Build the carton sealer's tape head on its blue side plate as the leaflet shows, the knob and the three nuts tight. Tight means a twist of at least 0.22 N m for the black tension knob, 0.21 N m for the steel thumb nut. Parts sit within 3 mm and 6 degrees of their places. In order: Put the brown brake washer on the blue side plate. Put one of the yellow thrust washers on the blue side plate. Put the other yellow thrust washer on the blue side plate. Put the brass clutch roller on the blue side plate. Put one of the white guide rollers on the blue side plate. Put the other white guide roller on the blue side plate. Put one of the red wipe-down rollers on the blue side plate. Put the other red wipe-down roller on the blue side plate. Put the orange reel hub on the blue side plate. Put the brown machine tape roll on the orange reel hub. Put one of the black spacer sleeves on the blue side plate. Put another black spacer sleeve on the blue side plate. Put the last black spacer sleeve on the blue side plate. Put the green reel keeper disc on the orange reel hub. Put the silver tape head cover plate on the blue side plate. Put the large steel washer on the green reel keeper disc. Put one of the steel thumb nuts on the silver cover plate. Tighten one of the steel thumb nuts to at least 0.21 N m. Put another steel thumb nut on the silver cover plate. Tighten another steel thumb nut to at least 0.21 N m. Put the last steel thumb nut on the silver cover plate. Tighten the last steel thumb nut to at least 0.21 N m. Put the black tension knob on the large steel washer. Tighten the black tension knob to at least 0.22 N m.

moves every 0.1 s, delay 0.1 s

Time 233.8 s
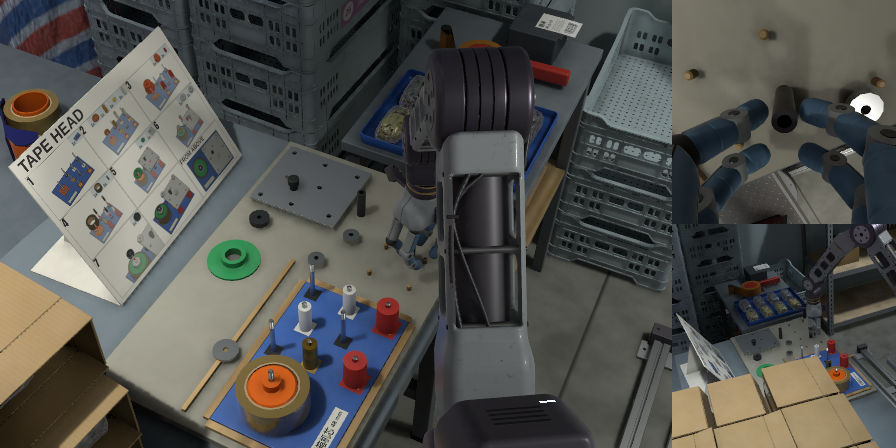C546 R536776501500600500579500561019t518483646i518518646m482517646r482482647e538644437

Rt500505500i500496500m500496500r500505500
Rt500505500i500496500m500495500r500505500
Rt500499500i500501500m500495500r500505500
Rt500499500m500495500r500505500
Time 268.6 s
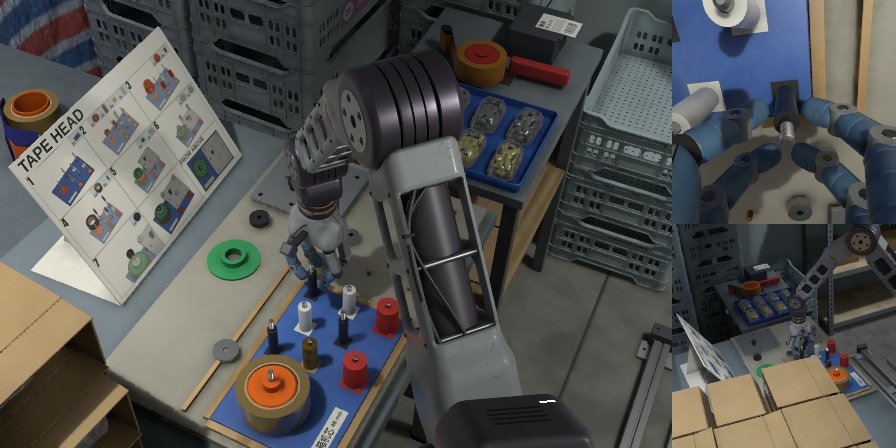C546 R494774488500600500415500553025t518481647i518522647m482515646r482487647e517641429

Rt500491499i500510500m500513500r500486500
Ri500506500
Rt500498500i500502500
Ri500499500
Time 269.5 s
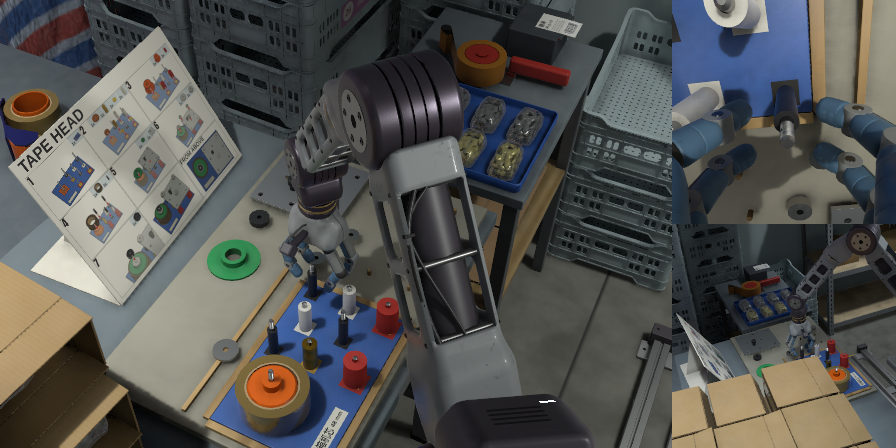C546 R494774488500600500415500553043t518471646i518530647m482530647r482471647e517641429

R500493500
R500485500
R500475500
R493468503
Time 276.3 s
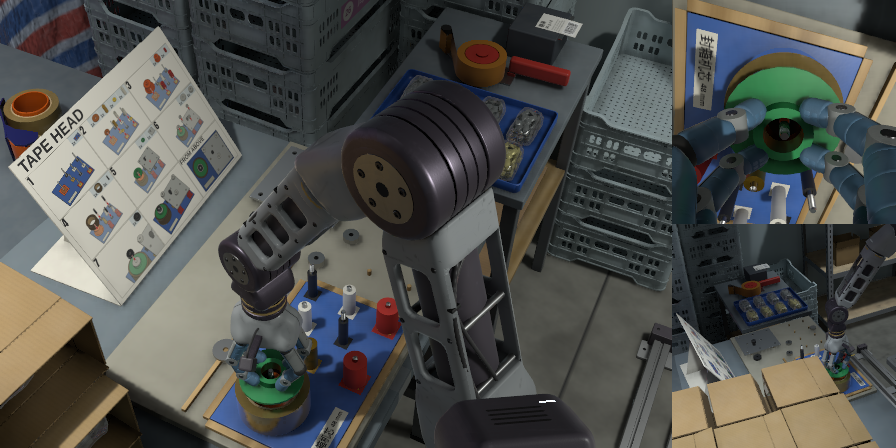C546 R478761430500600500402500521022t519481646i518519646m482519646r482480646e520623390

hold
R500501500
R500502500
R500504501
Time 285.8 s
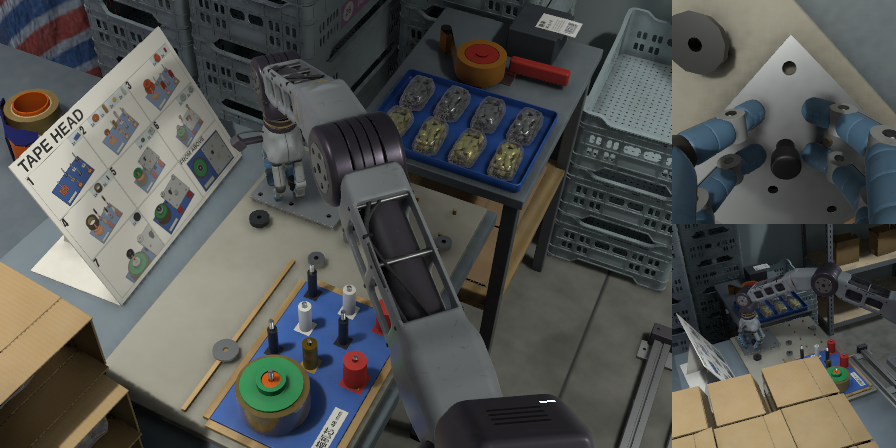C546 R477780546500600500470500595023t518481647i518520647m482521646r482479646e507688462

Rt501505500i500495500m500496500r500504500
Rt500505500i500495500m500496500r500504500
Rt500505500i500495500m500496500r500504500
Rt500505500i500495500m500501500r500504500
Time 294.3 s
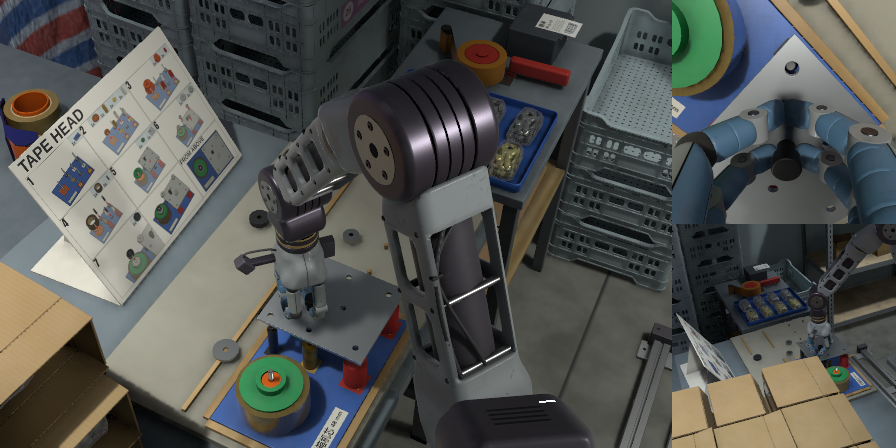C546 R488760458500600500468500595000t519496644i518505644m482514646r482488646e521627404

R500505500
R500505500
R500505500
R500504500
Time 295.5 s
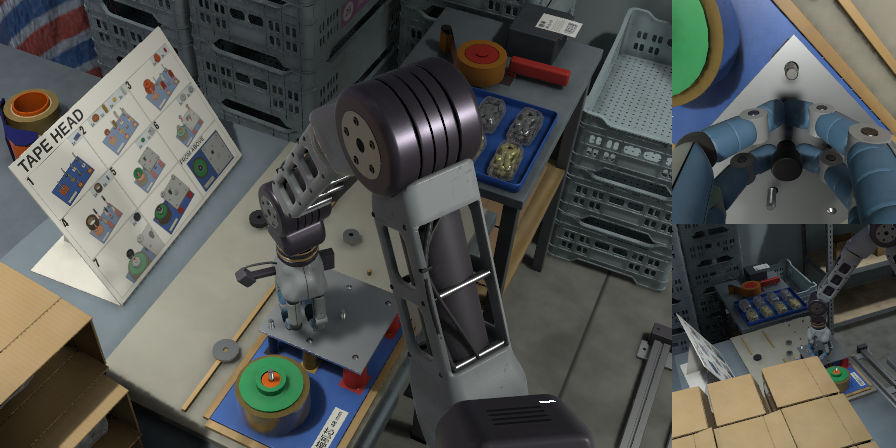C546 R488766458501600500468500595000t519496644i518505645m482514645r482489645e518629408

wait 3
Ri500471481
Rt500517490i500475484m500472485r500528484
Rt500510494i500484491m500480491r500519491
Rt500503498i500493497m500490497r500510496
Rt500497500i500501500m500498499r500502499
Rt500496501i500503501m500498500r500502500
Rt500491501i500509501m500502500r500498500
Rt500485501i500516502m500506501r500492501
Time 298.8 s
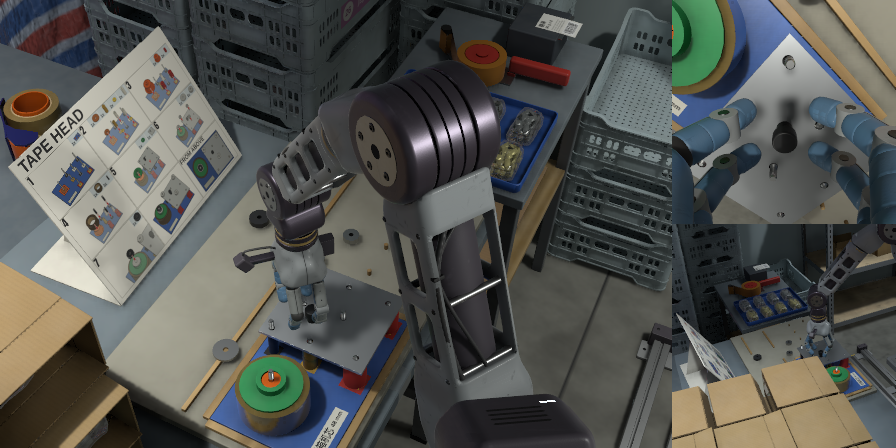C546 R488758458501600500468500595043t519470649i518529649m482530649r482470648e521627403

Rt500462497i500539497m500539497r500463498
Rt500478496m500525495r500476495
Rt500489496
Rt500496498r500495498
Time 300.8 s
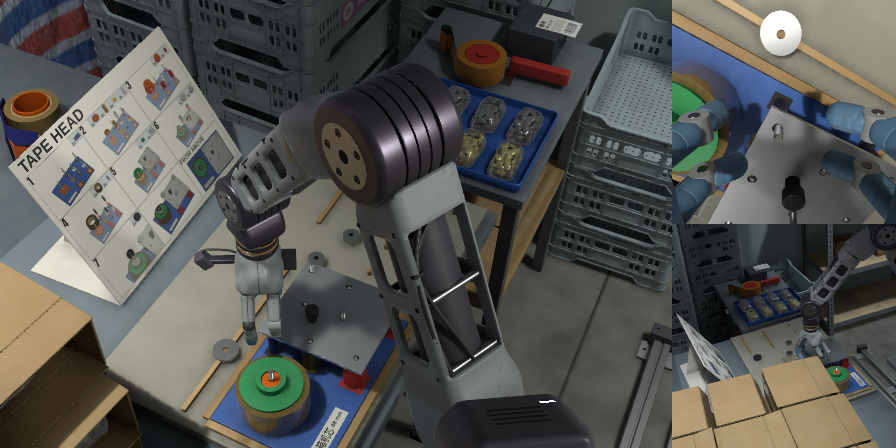C546 R473762457500600500497500600061t519456646i518534635m482533634r482467633e513630406

R486508499500510501500t500509488i500497497m500497498r500503498
R486508499500510500500t500509489i500497499m500497499r500503499
R486509499500510500500t500509494i500499500m500499500r500501500
R487509499500510500500t500503502i500493498m500494498r500506498
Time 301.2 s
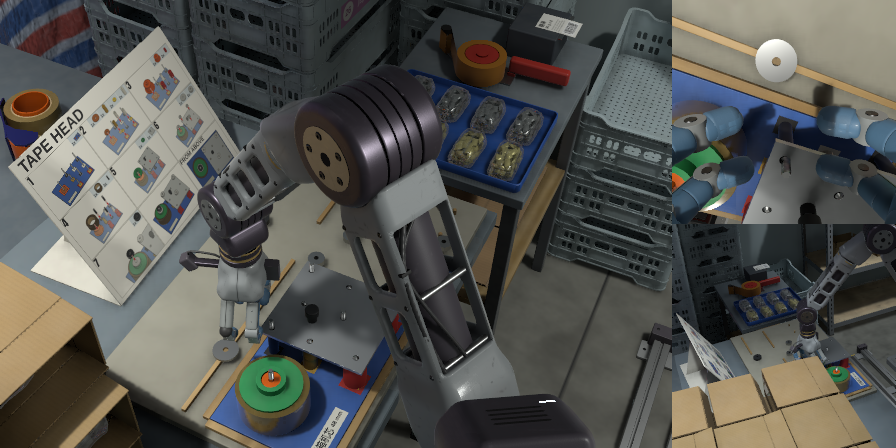C546 R467765457500600500511500599044t519468632i518528630m482529630r482472630e509632408

R488510499500510500500t500495504i500499500m500499500r500501500
R488510499500510500500t500497498
R489511499500510501500t500502496m500501501
R489512499500510501500t500505497
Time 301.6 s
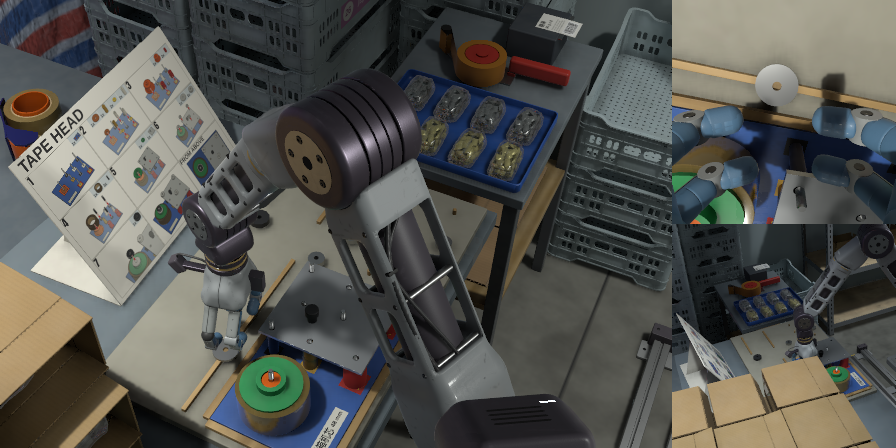C546 R462769456500600500526500597042t519467633i518526630m482527630r482474630e504635410

R490513499500510500500t500504499
R492514499500510500500t500503499
R494514500500509500500
R496512500500508500500t500501500
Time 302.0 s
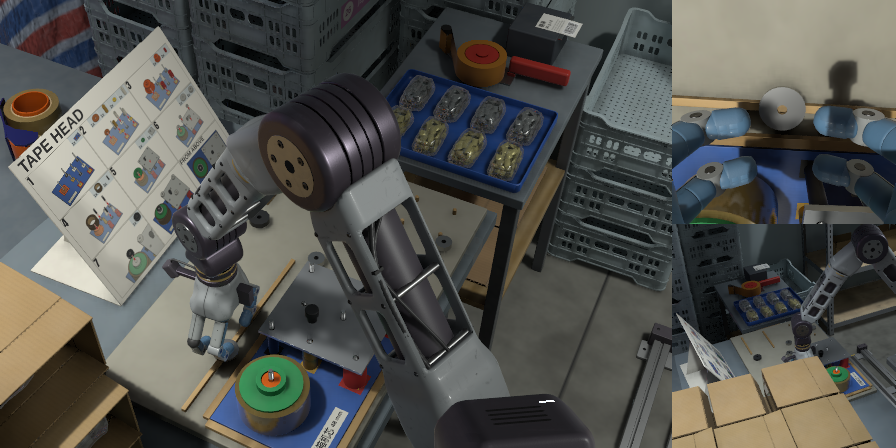C546 R458775456500600500539500592038t519472631i518526630m482527630r482473630e500638412

R497511500500506500500
R498508500
R499506500
R500503500
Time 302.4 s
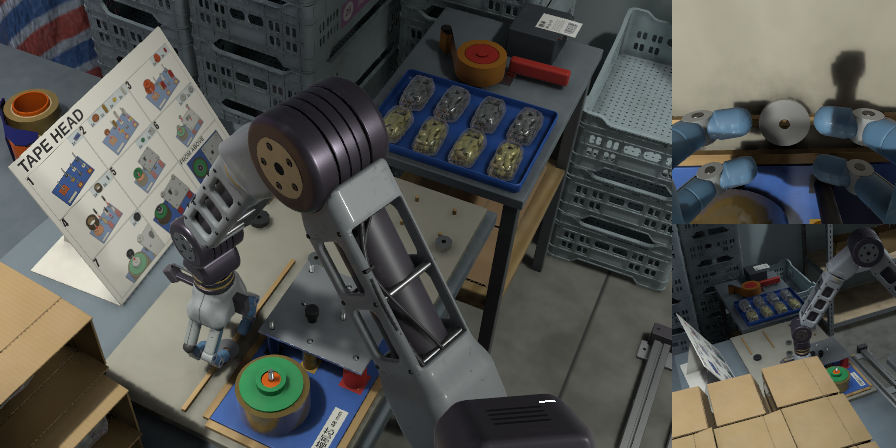C546 R457779456500600500545500589037t519473631i518526630m482527630r482473630e497640414

R500502500
hold
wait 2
R501502500
R501506500
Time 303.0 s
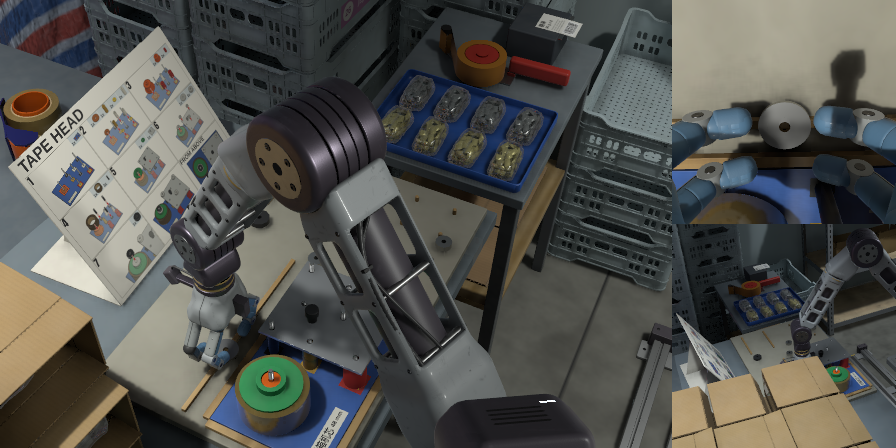C546 R457780456500600500545500589037t519473631i518526630m482527630r482473630e496641415

R501510500
R500512500
R500511500
R500509500
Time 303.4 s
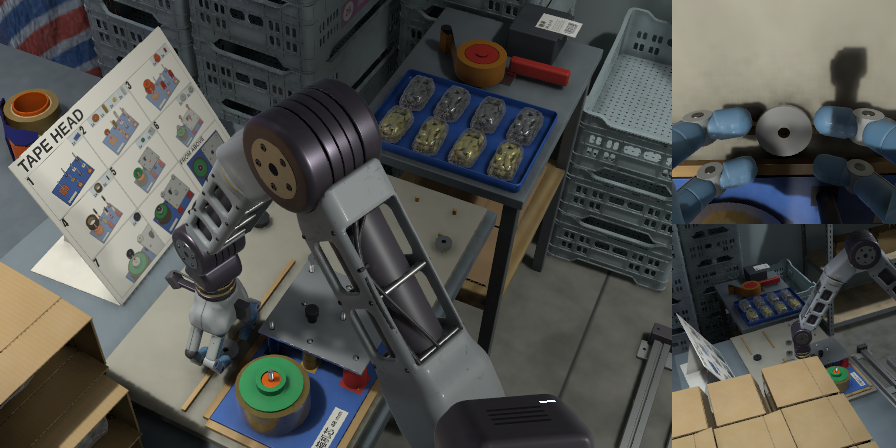C546 R457783456500600500545500589037t519473631i518526630m482527630r482473630e495643417

R500506500
R500504500
R500502500
hold
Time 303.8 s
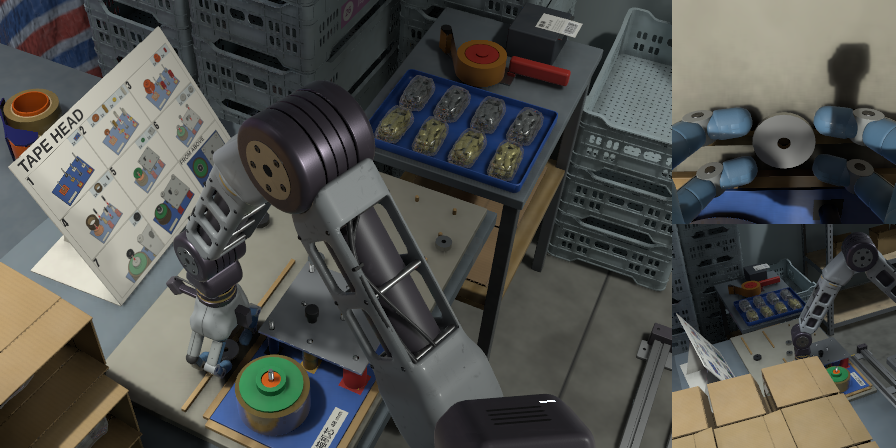C546 R457786456500600500545500589037t519473631i518526630m482527630r482473630e494644418

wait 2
Rt500503500i500497500m500497500r500503500
Rt500505500i500495500m500495500r500505500
hold
Rt500503500i500495500m500495500r500504500
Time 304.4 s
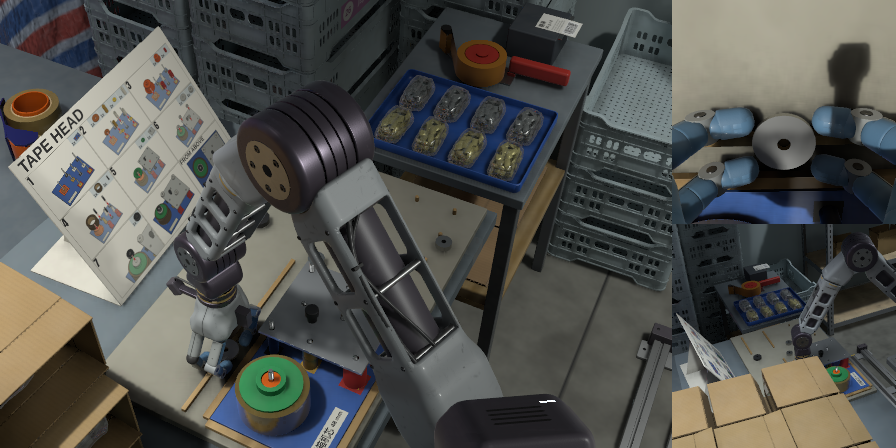C546 R457786456500600500545500589033t519475631i518524630m482525630r482475630e494644418

Rt500502500i500495500m500495500r500504500
Rt500502500i500495500m500495500r500504500
Rt500503500i500495500m500495500r500504500
Rt500504500i500501500m500495500r500499500
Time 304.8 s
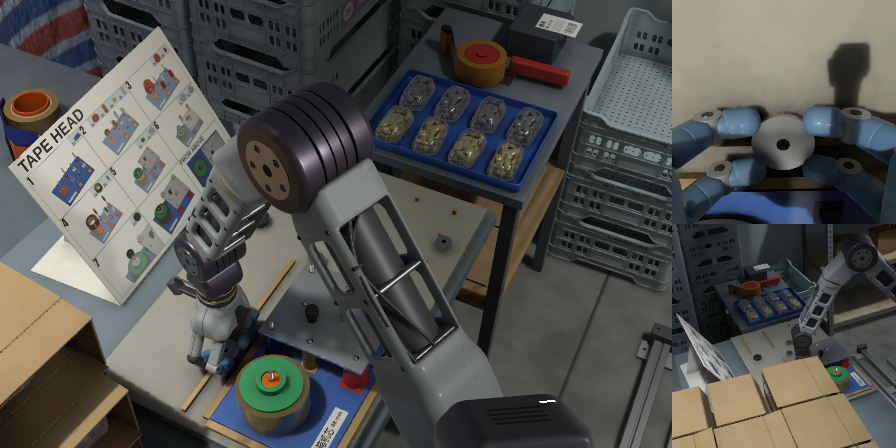C546 R457786456500600500545500589024t519479631i518519630m482519630r482480630e494644418

Rt500500499i500499499m500499499r500501499
Rt500501498i500495498m500496498r500505498
Rt500501498i500493497m500496497r500507497
Rt500503499m500495498r500507498
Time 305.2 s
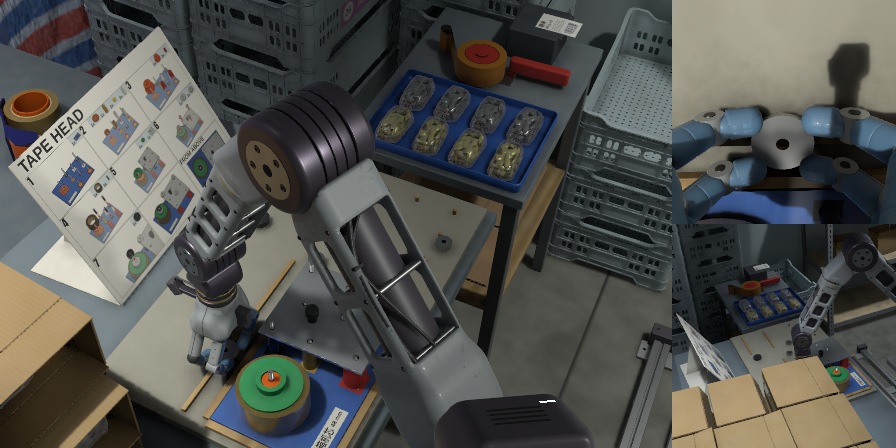C546 R457786456500600500545500589023t519480630i518518630m482518630r482480630e494644418

Ri500495498
hold
Rr500505498
R500497500
R500491500
R501481499
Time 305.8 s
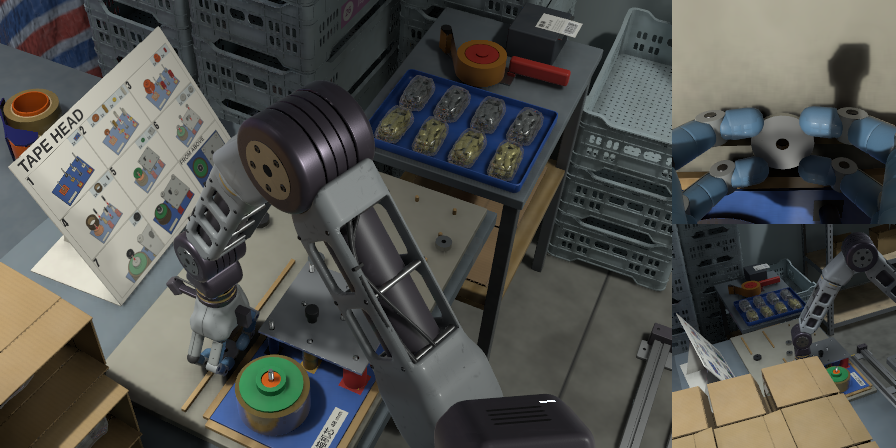C546 R457786456500600500545500589021t519480630i518518630m482517630r482481630e494644418

R502470498
R506460492
R512453484
R520455474
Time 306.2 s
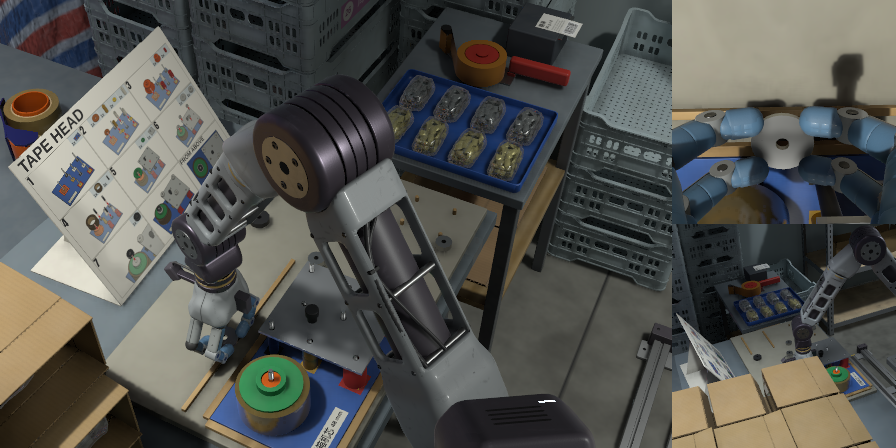C546 R459775455500600500545500589021t519480630i518518630m482517630r482481630e500638412

R528463466
R531475462
R530486463
R525497469
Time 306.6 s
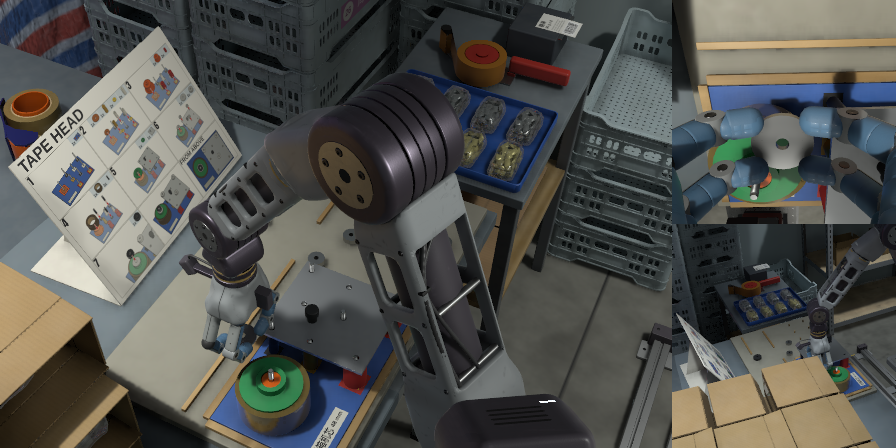C546 R469759442500600501545500589021t519480630i518518630m482517630r482481630e514626396

R519503477
R513506485
R507506491
R503505496
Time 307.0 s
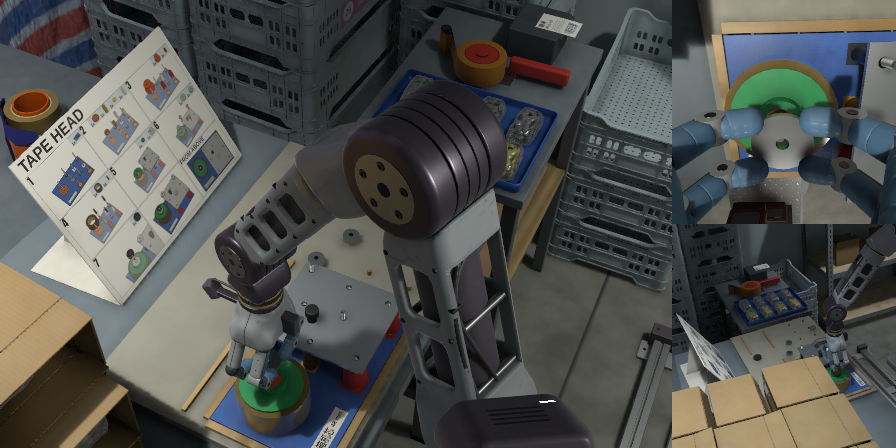C546 R477759431500600500545500589021t519480630i518518630m482517630r482481630e520623389

hold
hold
hold
R500501500
R501503501
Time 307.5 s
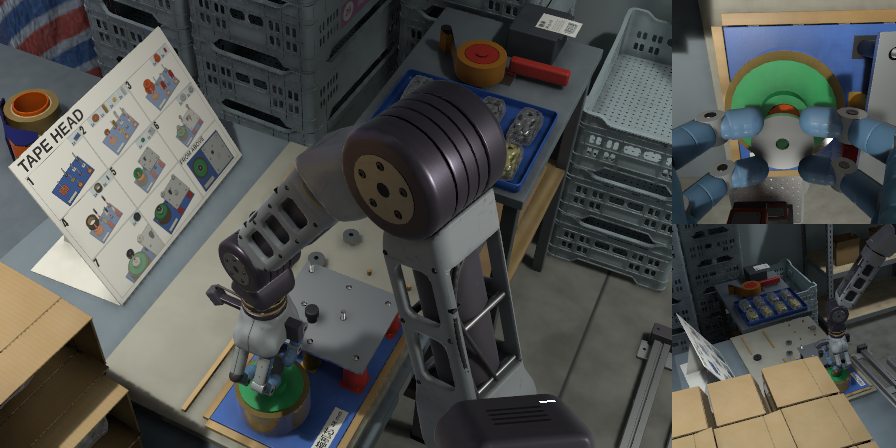C546 R478760430500600500545500589021t519480630i518518630m482517630r482481630e520623389

R501505501
R501506501
R500506500
R500506500
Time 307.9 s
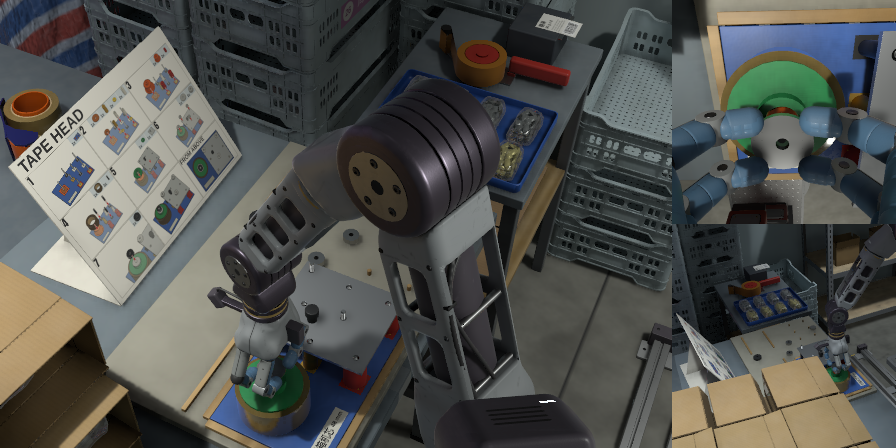C546 R478762431500600500545500589021t519480630i518518630m482517630r482481630e519624391

R500505500
R500505500
R500505500
R500506500
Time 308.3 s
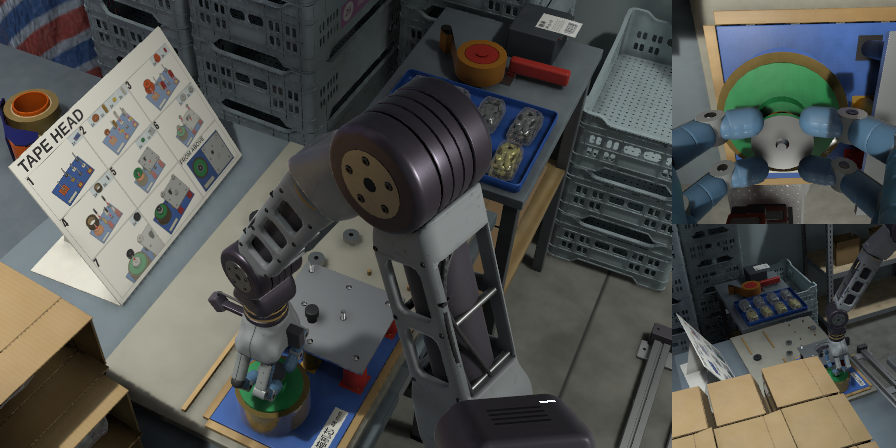C546 R478765431500600500545500589021t519480630i518518630m482517630r482481630e517624392

R500506500
R500505500
R500505500
R500505500
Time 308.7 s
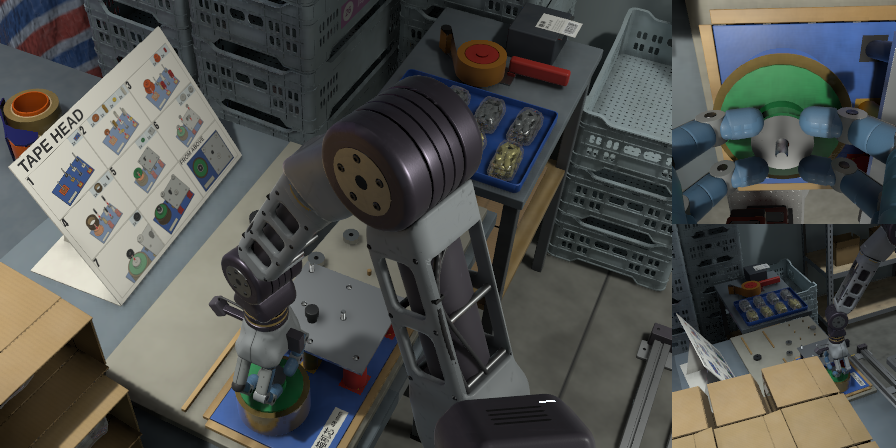C546 R478767431500600500545500589021t519480630i518518630m482517630r482481630e516625394

R500505500
R500500500
hold
hold
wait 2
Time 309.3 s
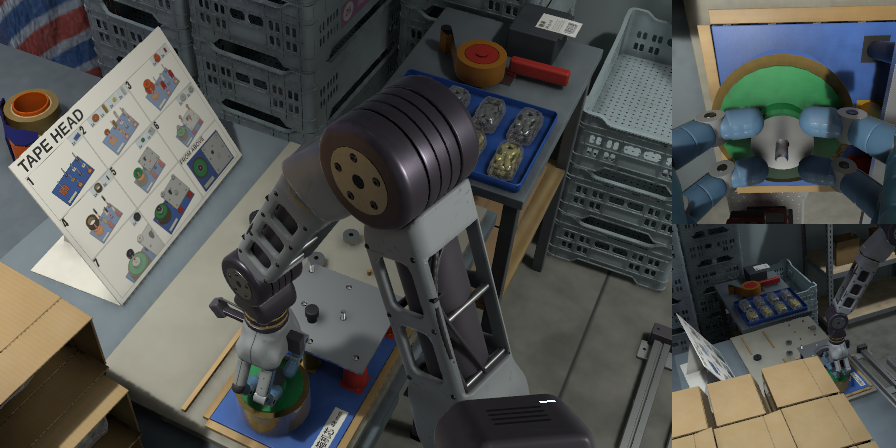C546 R478768431500600500545500589021t519480630i518517630m482517630r482481630e515625394

hold
Rt500501500m500497499
Ri500498500m500499500r500502500
R500499500t500499500i500501500m500501500r500499500
hold
R500500500t500499500i500501500m500501500r500499500
Rt500499500i500501500m500501500r500499500
Rt500497500i500503500m500503500r500497500
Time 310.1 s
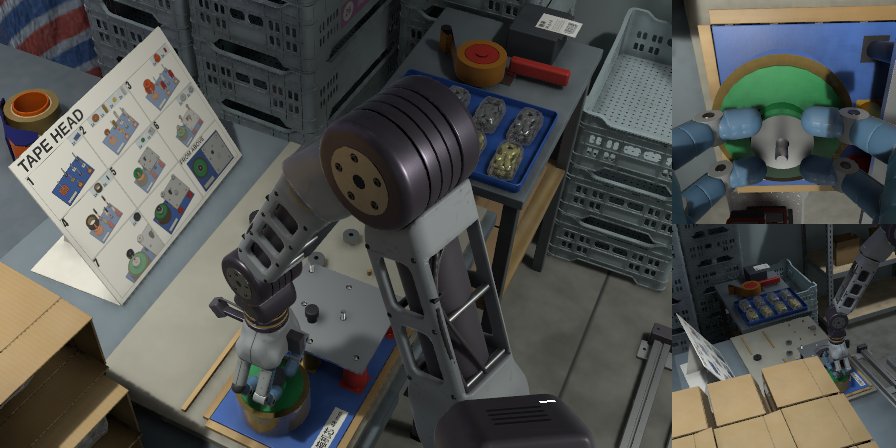C546 R478768431500600500545500589023t519479630i518519630m482518630r482480630e515625394

Rt500496500i500504500m500503500
Rm500503500r500497500
Rt500499500r500499500
Rt500501500m500502500
hold
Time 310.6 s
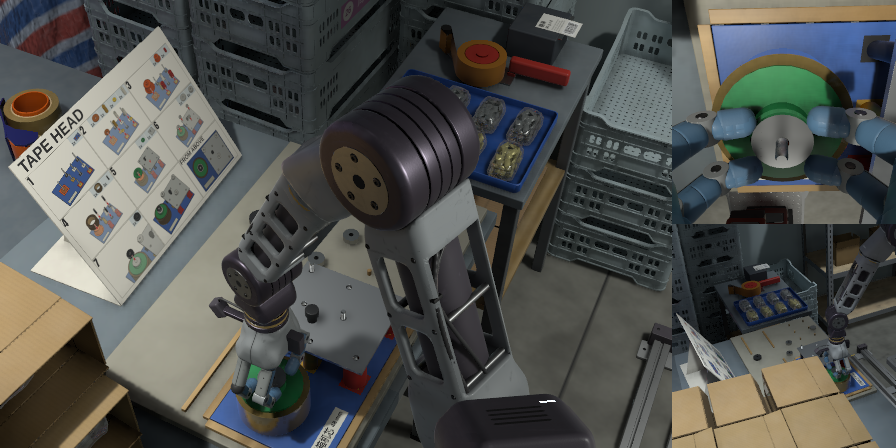C546 R478768431500600500545500589030t519476630i518523630m482522630r482477630e515625394

R500499500
R500496500
R500492500
R500486500
R500483500
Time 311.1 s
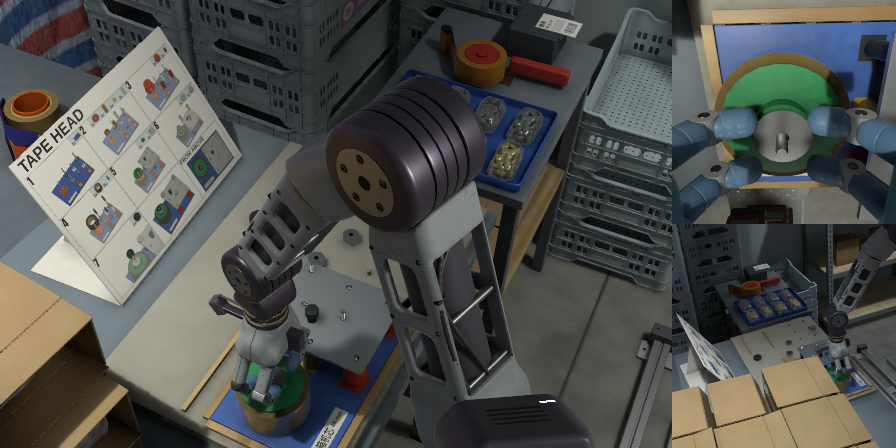C546 R478766431500600500545500589030t519477630i518523630m482523630r482477630e516625393

R500487500
hold
hold
hold
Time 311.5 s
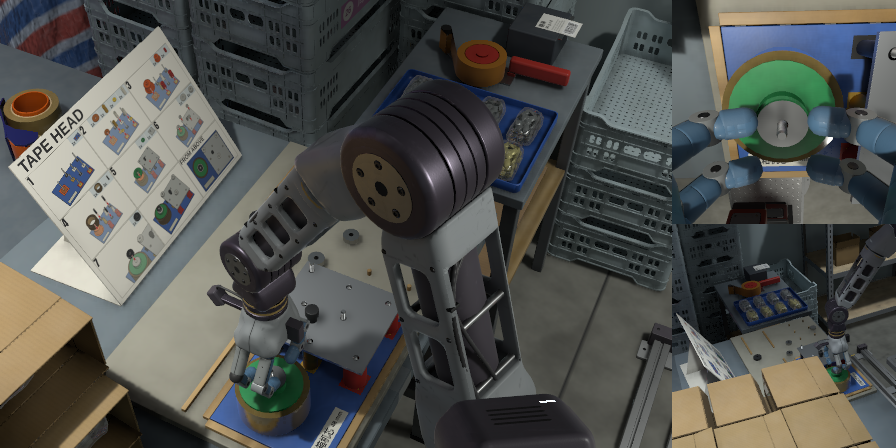C546 R478761431500600500545500589030t519477630i518523630m482523630r482477630e520623390

Rt500499502i500502502m500502502r500499502
Rt500490510i500511510m500511510r500489510
Rt500472517i500529517m500529517r500471517
Rt500460514i500543514m500543514r500457514
Rt500464507i500539507m500539507r500461507
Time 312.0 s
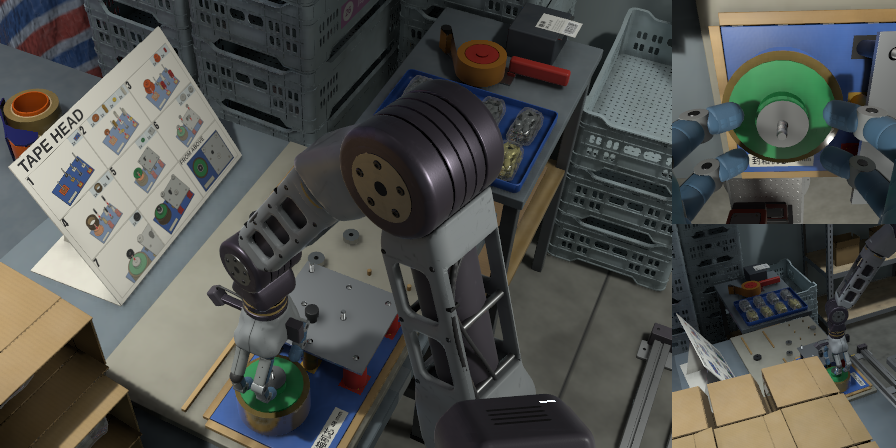C546 R478761431500600500545500589066t519459644i518541644m482541644r482459644e520623390

Rt500477500i500525500m500525500r500476500
Rt500488498
Rt500494499r500497499
hold
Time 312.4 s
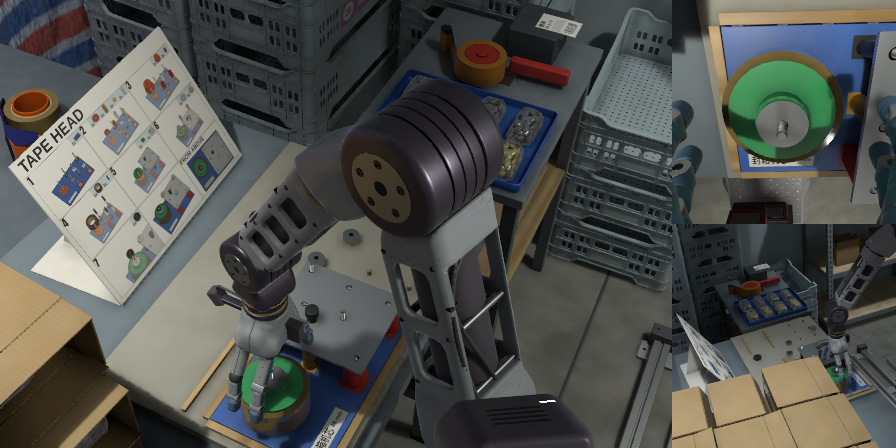C546 R478761431500600500545500589126t519428647i518574647m482574647r482427647e520623390

R500499500t500508500i500497500m500497500r500503500
R500496501t500513500i500493500m500493500r500507500
R501493504500498500500i500490500m500490500r500510500
R502491508500495500500t500508499i500490499m500490499r500510499
